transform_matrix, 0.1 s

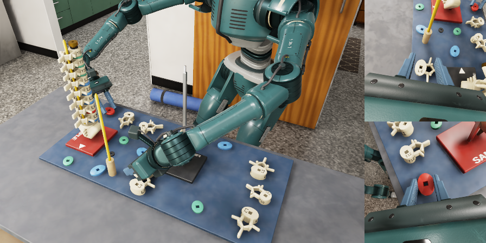R 544 -175 33, -11 71 -69, 99 16 1, 34. L 639 228 115, 21 -68 -70, -95 -31 1, 43. Base. Camera 862 756 701, -46 -64 -61, -81 59 0
right matrix: -0.115 0.987 -0.109 0.544 0.685 0.158 0.711 -0.175 0.719 0.007 -0.694 0.033; gripper: 0.034
left matrix: 0.218 -0.952 0.215 0.639 -0.663 -0.306 -0.683 0.228 0.716 0.006 -0.698 0.115; gripper: 0.043
base: 0.000 0.000 0.000

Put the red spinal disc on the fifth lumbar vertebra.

right matrix: -0.081 0.994 -0.075 0.537 0.690 0.110 0.715 -0.167 0.719 0.006 -0.695 0.073; gripper: 0.024
left matrix: 0.217 -0.952 0.215 0.639 -0.663 -0.306 -0.683 0.228 0.716 0.006 -0.698 0.115
